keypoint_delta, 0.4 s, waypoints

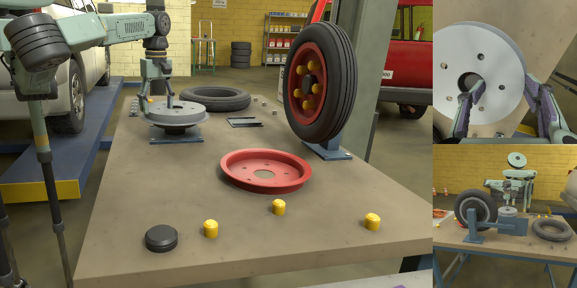R -178 251 979, -1 100 0, -83 -1 -56, 74. Base. Camera 357, 1 35 93, 100 -3 0

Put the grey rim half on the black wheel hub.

R497504500494499494515502506 B500500500
